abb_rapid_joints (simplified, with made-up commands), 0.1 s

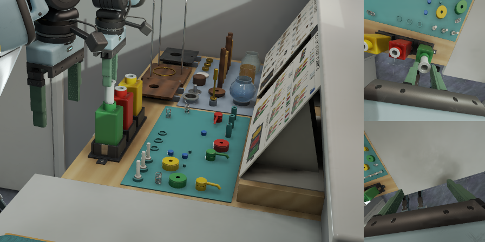R joints 139 53 -86 109 -70 106 -121, 443 -263 309, 0 0 -100, 0 -100 0, 110. L joints 139 41 -98 130 107 -85 93, 362 142 202, 0 0 -100, 10 -99 0, 31. Torso joints 406. Base. Camera 887 -1062 717, -24 87 -43, 95 30 6
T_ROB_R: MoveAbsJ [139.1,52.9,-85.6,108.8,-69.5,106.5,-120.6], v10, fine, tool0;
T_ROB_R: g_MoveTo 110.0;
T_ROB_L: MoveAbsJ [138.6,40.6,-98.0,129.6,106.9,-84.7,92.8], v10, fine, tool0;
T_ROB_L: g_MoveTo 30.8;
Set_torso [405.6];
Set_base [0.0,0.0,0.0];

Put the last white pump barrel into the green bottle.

T_ROB_L: MoveAbsJ [138.1,40.6,-98.3,129.9,106.1,-84.3,93.1], v40, fine, tool0;
T_ROB_L: g_MoveTo 20.8;
Set_base [-0.1,0.1,0.0];
